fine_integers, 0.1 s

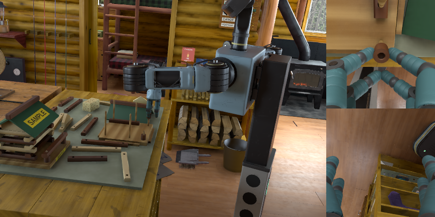R 232 -648 134, 0 0 -100, -59 81 0, 112, tips 19 -66 131, 19 66 131, -19 66 131, -19 -66 131. L 391 32 89, 0 0 -100, 33 -94 0, 14, tips 19 16 130, 19 -15 130, -19 -5 127, -19 7 128. Base. Camera -209 1324 629, 37 -87 -34, -91 -42 8
23161,-64809,13433,9685,-29884,-36,11170,1857,-6588,13115,1857,6572,13120,-1857,6571,13121,-1857,-6571,13121,39094,3235,8872,30964,5298,-17,1430,1861,1598,13023,1857,-1451,13043,-1857,-522,12729,-1857,698,12762,0,0,0

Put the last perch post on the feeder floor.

23166,-64818,13422,9685,-29883,-31,11170,1857,-6583,13117,1857,6567,13123,-1857,6567,13123,-1857,-6567,13123,39112,3252,8398,30962,5300,-10,49,1862,633,12700,1857,82,12433,-1857,71,12475,-1857,134,12463,0,0,0
